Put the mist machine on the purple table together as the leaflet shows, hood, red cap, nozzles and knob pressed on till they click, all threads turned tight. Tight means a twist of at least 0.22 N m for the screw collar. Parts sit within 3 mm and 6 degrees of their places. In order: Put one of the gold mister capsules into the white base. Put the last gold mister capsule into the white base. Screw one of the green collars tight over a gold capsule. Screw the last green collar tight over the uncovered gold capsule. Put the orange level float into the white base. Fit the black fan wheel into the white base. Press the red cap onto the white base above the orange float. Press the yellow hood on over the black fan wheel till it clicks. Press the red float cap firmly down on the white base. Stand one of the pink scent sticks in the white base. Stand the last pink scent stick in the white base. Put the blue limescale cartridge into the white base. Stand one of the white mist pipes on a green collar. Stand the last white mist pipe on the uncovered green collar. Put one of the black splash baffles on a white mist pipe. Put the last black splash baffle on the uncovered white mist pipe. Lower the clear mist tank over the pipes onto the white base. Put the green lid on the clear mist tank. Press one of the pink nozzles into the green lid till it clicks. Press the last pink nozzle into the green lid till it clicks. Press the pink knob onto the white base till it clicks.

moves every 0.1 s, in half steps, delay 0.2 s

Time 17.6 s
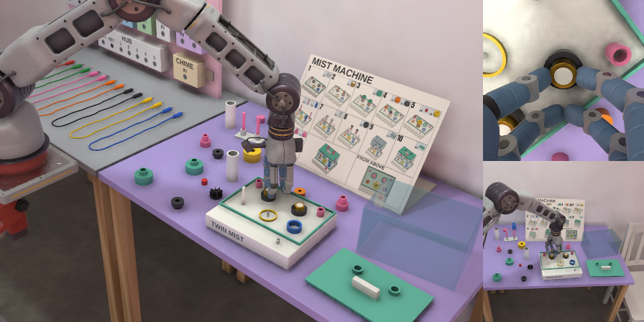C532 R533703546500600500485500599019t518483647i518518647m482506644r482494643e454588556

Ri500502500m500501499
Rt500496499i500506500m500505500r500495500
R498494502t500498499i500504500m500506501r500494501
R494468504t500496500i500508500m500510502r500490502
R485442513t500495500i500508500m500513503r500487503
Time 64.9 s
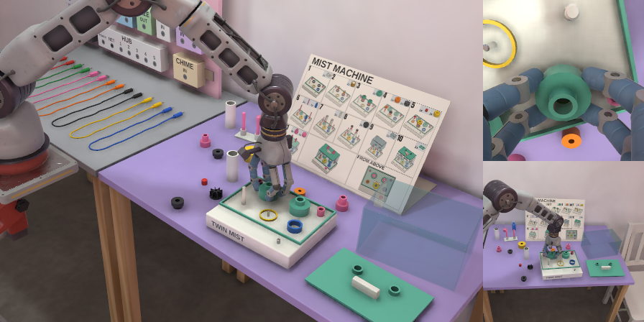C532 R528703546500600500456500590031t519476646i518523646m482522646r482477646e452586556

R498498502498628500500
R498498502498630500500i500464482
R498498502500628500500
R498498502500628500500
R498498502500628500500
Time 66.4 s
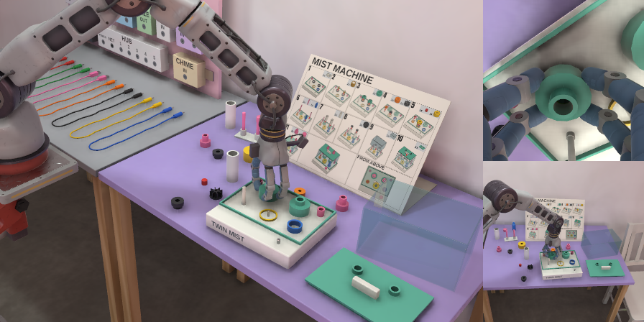C532 R528704545500600500524500403030t519477645i518523646m482522646r482478645e452586555

R504498502498628498500t500507498i500490497m500490497r500510497
R504498502500628498500t500499500i500500501m500499500r500499500
R502500502500628500500i500499500m500500499
R502500500500620500500t500499500i500499500m500499500r500499500
R502498500498580500500t500499500i500500499m500500499r500499500
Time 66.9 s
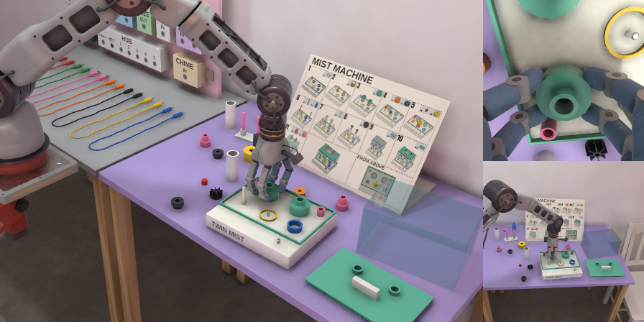C532 R528704546500600500424500435033t519476646i518525646m482523646r482477646e452585556

R500496500500526500500t500497500i500502499m500501500r500497500
R500494500500456500500t500496500i500503499m500502499r500496500
R500492500500404500500t500498500r500497500
R500496502500378500500m500502500r500499500
R500500500500372500500t500501500m500501500
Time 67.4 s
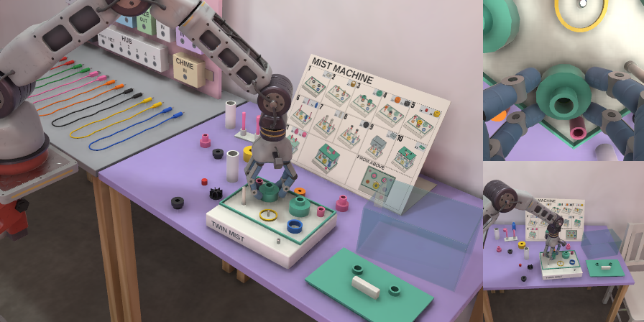C532 R528703546500600500403500476039t519472646i518527646m482526646r482474646e452585556

R500500500502372500500
R500500500502372502500m500502500r500499500
R500500500500372500500
R500502500500372500500
R500500500500372500500t500499500i500501500r500499500
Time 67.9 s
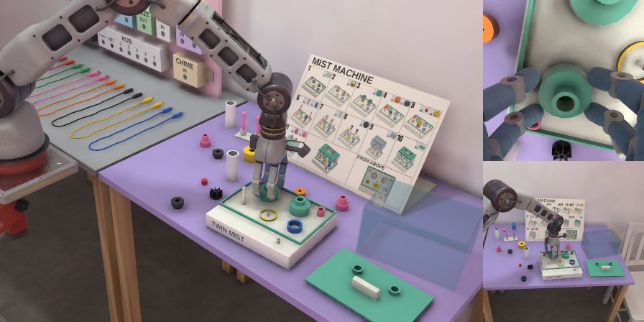C532 R528702546500600500477500403041t519472646i518529645m482528646r482472646e452585556

R500500500502372500500t499498501i500501501m500501501
R500500500502372500500r500498501
R500500498500372500500i500501501m500501501
R500502500500372500500t500499500
R500504500500372500500t500501500i500499500m500498500r500502500
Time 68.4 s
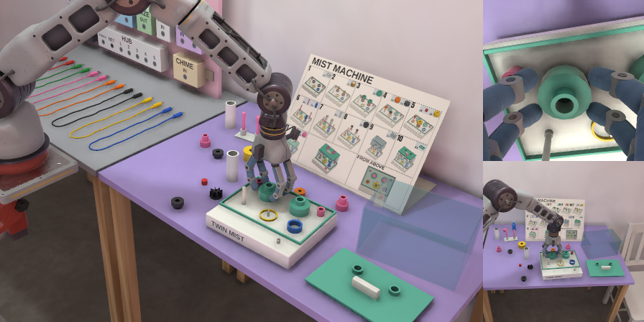C532 R528702546500600500577500437043t519470646i518530646m482530646r482471646e452585556

R500506500500372502500t500505500i500495500m500495500r500505500
R500506500500380502500t500505500m500495500r500505500
R500504500500422500500t500505500i500495500m500495500r500505500
R500502500500468500500t500501500i500495500m500495500r500501500
Rt500506499i500492498m500491498r500509498
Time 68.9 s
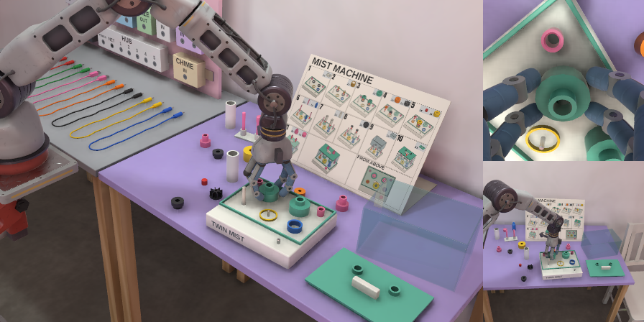C532 R528703546500600500592500540037t518474647i518527646m482527647r482472647e452586556

Rt500516494i500478492m500476491r500524491
Rt500526489i500466484m500464482r500538482
R500500500500526500500t500519493i500475490m500472488r500529488
R500498500500570500500r500527489
R500498500500608500500
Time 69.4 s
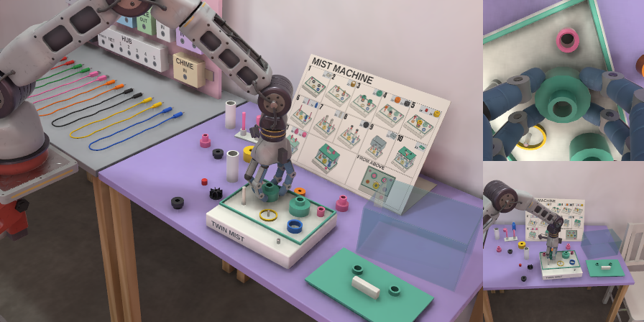C532 R528704546500600500585500553027t519478646i518521645m482524646r482476646e452586556

R500498500500624498500t499518493i500474489m500471488r500529488
R500498500500628498500t499521491i500471486m500467485r500533485
R500498500498628500500t499524490i500467484m500464482r500536483
R500498500500616500500t499525488i500466482m500462480r500538481
R500498502500596500500
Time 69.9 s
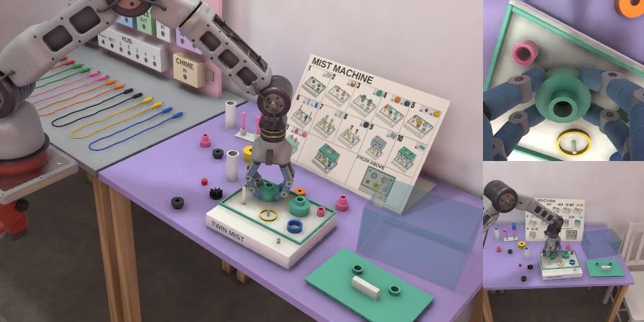C532 R528704546500600500595500470027t519478646i518521645m482524646r482476646e452586555

R500498502500580500500t499524489
R500498502498572500500
R500498502498570500500
R500498502500570500500
R500498502500572500500
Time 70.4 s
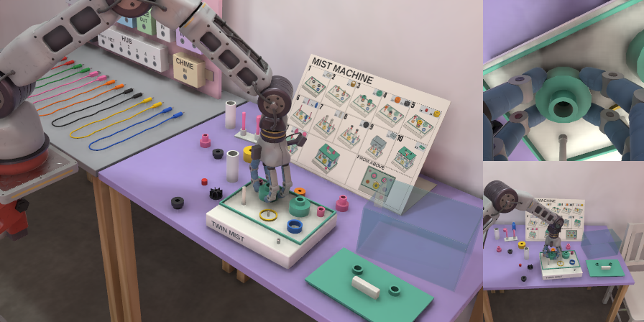C532 R528704546500600500542500409026t519479645i518521645m482524646r482477646e452586555

R500498502500572500500
R500498502500572500500
R500498502500572500500
R500500500500486500500
hold
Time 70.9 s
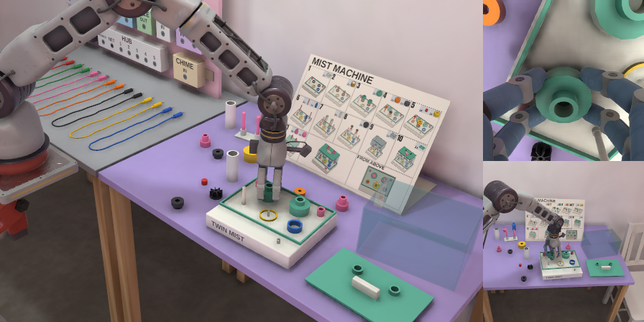C532 R528704546500600500482500402026t519479645i518521645m482524646r482477646e452586555

hold
hold
Ri501465482m501463481r501537481
Rt499516494i501475490m501472489r501527489
R500498502t500505499i500492498m500491498r500509498
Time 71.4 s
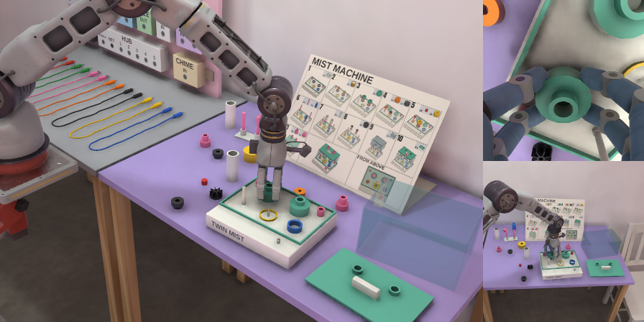C532 R528704545500600500487500401026t520480645i518521645m482523646r482477646e452586555

Rt500499500i500500501m500500501r500500501
R500498500i500501500m500500499r500499500
R500498500t500499499m500500499
Ri500500499m500500499r500500499
Rt499497500i500502500m500502500r500498500
Rt499496500i500503499r500497499
Rm500502499
R502484502r500497499
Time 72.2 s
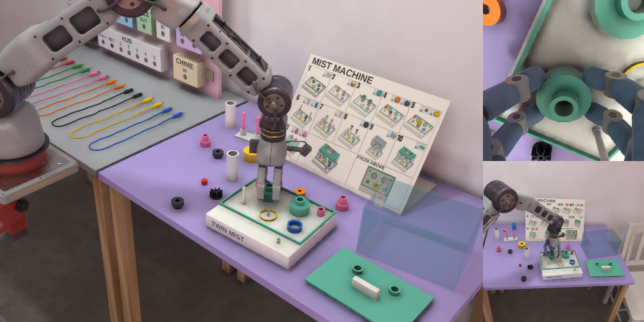C532 R528704546500600500488500401032t520477645i518525646m482527646r482474646e452586555

R506454504t501500500m500500499
R512438507500484500500t500500501i500501501m500500501r500499501
R519450511500458500500t499499501i500501501
R525474514500432500500t499498501i500502501m500501501r500500501
R525490514500418500500t499498501
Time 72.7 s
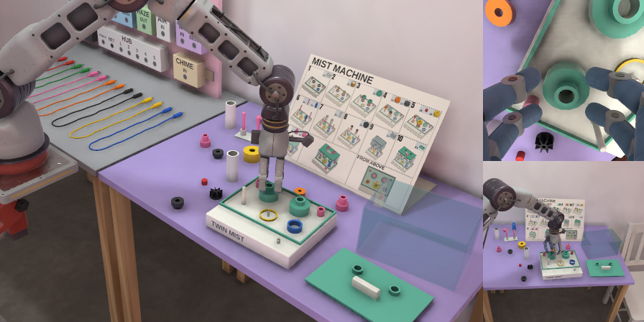C532 R529696546500600500492500400038t520473645i518527645m482529645r482471646e450583556

R525498514500414500500i500500501m500499500r500501500
R523500515500412500500m500499500
R523504515502412502500
R523506513502412502500
R523508513500412500500
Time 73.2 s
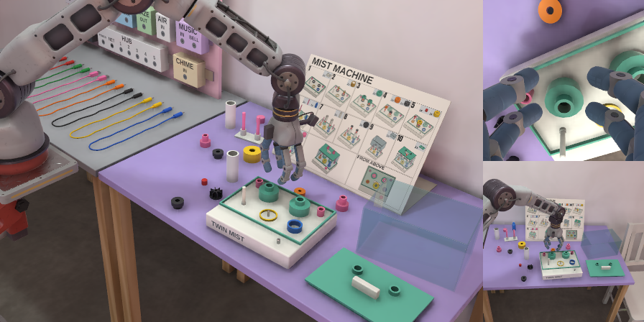C532 R535693550500600500556500417042t519471647i518529647m482529646r482471646e452586558

R521506515500412498500
R523506515502412500500
R523506513502412500500
R523508515500410500500
R523506515500410500500
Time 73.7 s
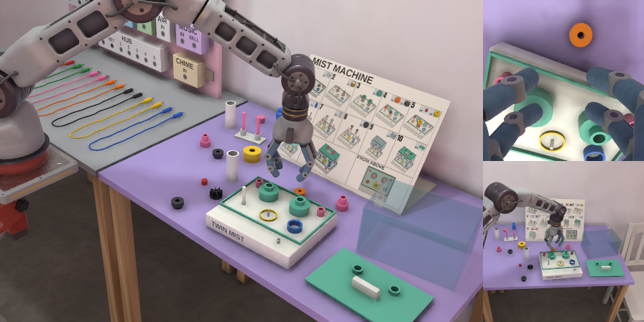C532 R541694553500600500598500480041t519471647i518528647m482528646r482471646e456591560

R523508515500412500500
R523508513502412500500
R521506513502412500500
R523510513500412500500
R521510513500412498500
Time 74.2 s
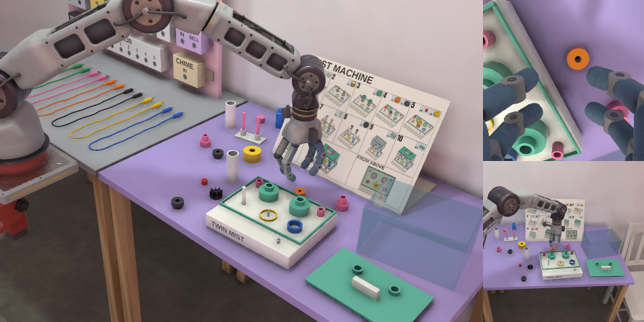C532 R547696557500600500584500555041t519471647i518528647m482528646r482471646e460597562

R521514513500412500500
R519516513502414500500
R521526513502418500500
R519536511500438500500
R515550509500468500500
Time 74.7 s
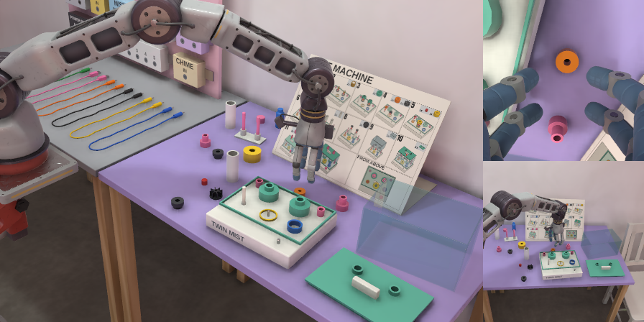C532 R552699560500600500522500598041t519471647i518528647m482528646r482471646e464604563

R508544505
R504524502
R502506500
hold
hold
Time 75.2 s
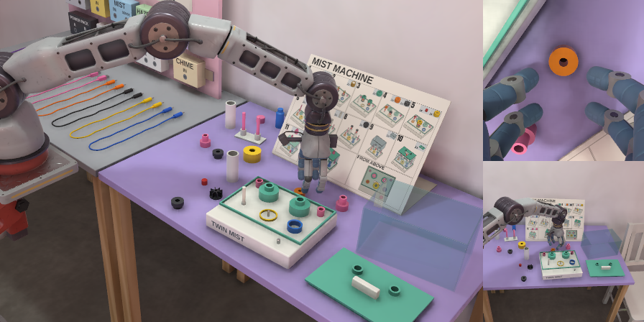C532 R555708562500600500494500600041t519471647i518528647m482528646r482471646e467612564

R494516500498502498500
R490530501t500502500i500497500m500499500r500501500
R490538501t500506500i500494500m500495500r500505500
R496532498t500509500i500491500m500492500r500508500
R498520500t500510500i500489500m500489500r500511500
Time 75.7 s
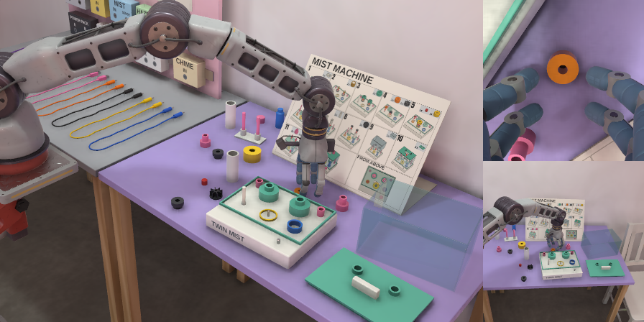C532 R554712562500600500495500600039t519472647i518527647m482528646r482472646e467612564

Rt500505500i500494500m500494500r500510500
Rt500500499i500499499m500495500r500505500
Rt500504498i500494498
Rt500509497i500488496m500492497r500506497
Rt500514496i500482494m500487495r500512495
Rt500514495i500480493m500486494r500513494
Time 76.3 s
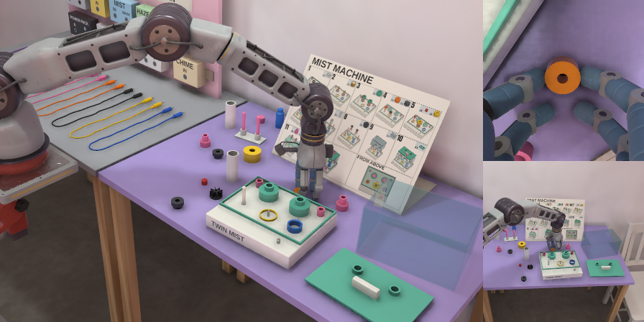C532 R554715562500600500495500600027t519478647i518521647m482517646r482484647e468613564

R500484498m500491496
R498458498t500509497i500485495m500501500r500499500
R487428491500498500500t500506498i500490497m500506502r500495502
R469412482500492500500
R446412467500482500500m500504502
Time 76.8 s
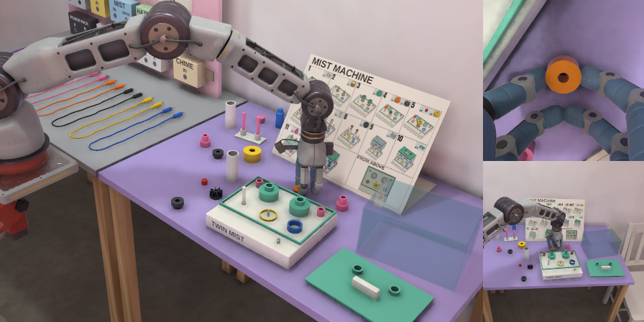C532 R554713562501600500495500600024t519481646i518520647m482506642r482493642e467611564

R425430455500472502500
R410448446500466502500
R404460444500466502500
R402464444500466502500
R402470442500466502500t500508498i500488496m500498499r500501500
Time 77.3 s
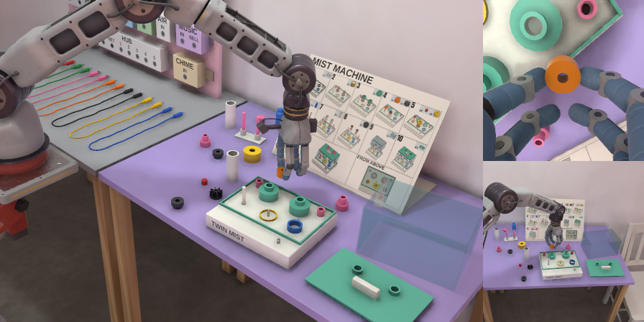C532 R539693553501600500478501597025t519480647i518520647m482512644r482489644e454588560

R419486451500472500500t500510497i500486495m500496498r500503499
R446516469500484500500t500511497i500485495m500495498r500505499
R475530486500494502500t500507498i500490497m500501500r500499500
R492520495m500503501
hold
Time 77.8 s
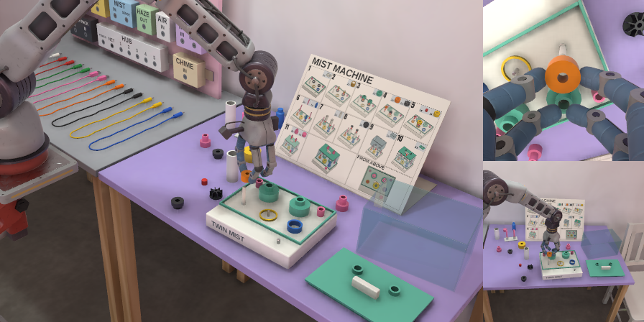C532 R518689541501600500454501589024t519480647i518520647m482509643r482491643e441573554

Rr500498501
hold
hold
R502502502498500500500
R504506504496500500500
R504508504
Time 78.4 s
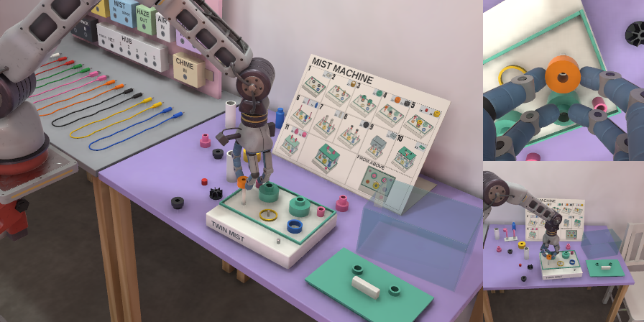C532 R517692540500600500454500589025t519480647i518520647m482512644r482488644e441574554

R502510502
R500512500
R498512500
R500512500
R500512500
